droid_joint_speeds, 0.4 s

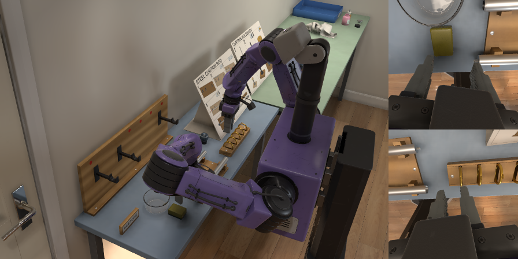R joints 160 -12 -27 132 48 -49 -38, 362 -346 130, 1 6 -100, 1 -100 -6, 24. L joints 119 27 59 120 -53 -75 86, 379 57 87, 0 0 -100, -31 -95 0, 60. Torso joints 702. Base. Camera -23 1049 1073, 30 -78 -55, -92 -38 4

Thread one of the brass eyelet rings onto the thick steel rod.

[-0.09, 0.05, 0.03, 0.02, 0.02, 0.16, -0.06, 0.75, -0.25, -0.39, 0.41, -0.26, 0.08, -0.31, -1.08, 0.52, 0.000, 0.000, 0.000, 0.000]
